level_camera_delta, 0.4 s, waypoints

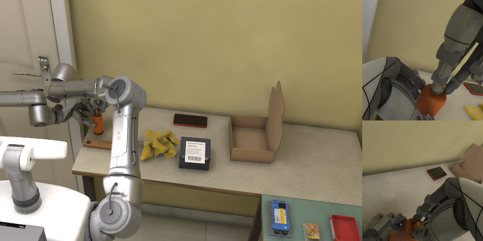R -277 1117 1339, 0 100 0, 93 0 36, 6, tips 16 38 135, 26 61 136, 6 60 135, -11 47 60. L -284 1171 1341, 86 50 -7, -9 1 -100, 34, tips 15 -26 134, 26 -76 135, 6 -75 135, -11 -47 60. Base. Camera 1241, 4 65 76, 100 -6 0

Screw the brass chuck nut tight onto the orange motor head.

R500501501500458500504t500498500i500502500m500503500r500500500 L500509500499500501485t505458483i496523493m499521492r500500500
